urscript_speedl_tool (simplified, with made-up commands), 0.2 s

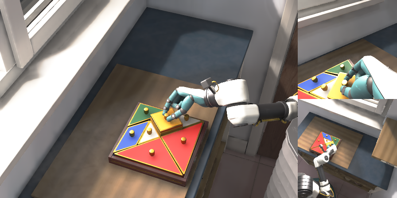R 60 995 883, -66 67 -35, -46 2 89, 3, tips 15 34 124, 16 60 125, 7 45 63, -10 43 56, -22 41 51. Base. Camera 1084, 0 72 69, 100 0 0

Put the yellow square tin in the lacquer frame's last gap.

speedl(in_tool([-0.015, 0.001, 0.015, 0.00, 0.00, 0.00]), a=5)
rq_move(255)
set_thumb([0.000, 0.000, 0.000])
set_index([0.000, 0.000, 0.000])
set_middle([0.000, 0.000, 0.000])
set_ring([0.000, 0.000, 0.000])
set_little([0.000, 0.000, 0.000])
set_base([0.000, 0.000, 0.00])
